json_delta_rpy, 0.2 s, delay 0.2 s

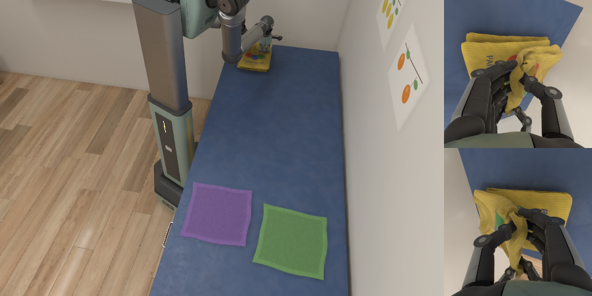R 605 -114 896, 33 16 -93, -80 -47 -37, 7, tips 0 -9 143, 23 9 145, 0 16 146, -23 11 146. L 553 -10 903, 43 2 -90, 79 48 38, 5, tips 0 9 143, 23 -10 145, 0 -14 147, -23 -9 145. Base. Camera -974 -963 2071, 52 38 -77, 60 -80 0

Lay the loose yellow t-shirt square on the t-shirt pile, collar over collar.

{"right": {"position": {"x": -7.0, "y": -3.9, "z": -9.7}, "rotation": {"roll": 0.0, "pitch": 0.0, "yaw": 0.3}, "grip": 0.00}, "left": {"position": {"x": -8.4, "y": -4.4, "z": -10.2}, "rotation": {"roll": 0.1, "pitch": 0.1, "yaw": 0.2}, "grip": 0.00}}
